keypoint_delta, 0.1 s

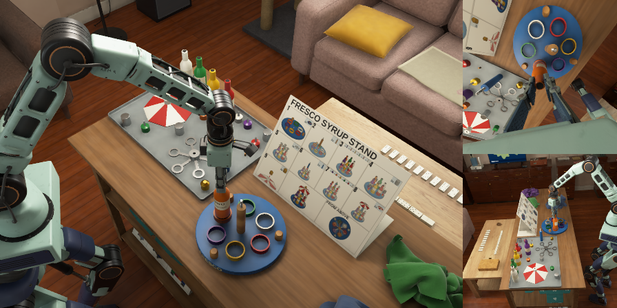R -35 996 749, -1 100 0, -6 0 -100, 20. Base. Camera 1184, -1 76 65, 100 1 0

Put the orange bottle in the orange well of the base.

R500508499499500481501500521
